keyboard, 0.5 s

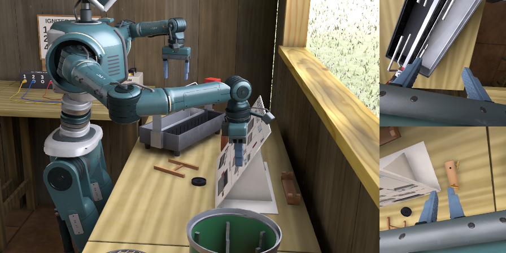R 150 517 1294, 8 100 6, -15 7 -99, 20. L -49 441 2033, 0 100 0, -98 0 22, 76. Base. Camera 705, 1 31 95, 100 -2 0

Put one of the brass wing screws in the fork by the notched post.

R> d15 f84 s40 k2 e11 j5
